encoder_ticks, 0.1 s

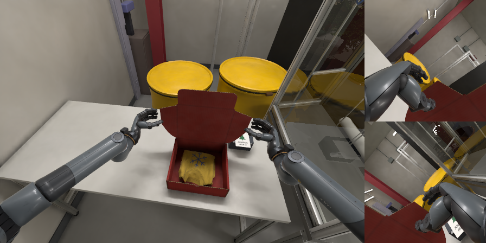R joints 6 54 -27 103 126 12 16, 631 -233 256, 59 80 -6, 80 -60 -4, 54, tips 17 11 124, 27 82 125, 6 82 125, -16 82 121. L joints 10 49 -30 101 123 11 16, 641 187 254, 54 -84 -4, -84 -54 3, 54, tips 17 -11 124, 27 -82 125, 6 -82 125, -16 -82 121. Torso joints 812. Base. Head 7 46. Camera 130 10 768, 69 8 -72, 12 -99 0
2119,2663,1743,3222,3477,2188,2228,54,17,11,124,27,82,125,6,82,125,-16,82,121,2165,2608,1707,3195,3442,2171,2226,54,17,-11,124,27,-82,125,6,-82,125,-16,-82,121,812,0,0,2048,2126,2569

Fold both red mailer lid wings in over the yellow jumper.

2121,2639,1755,3206,3445,2174,2233,53,17,12,124,27,82,125,6,82,125,-16,81,121,2165,2592,1714,3187,3423,2166,2227,53,17,-12,124,27,-81,125,6,-82,125,-16,-81,121,812,0,0,2048,2125,2570
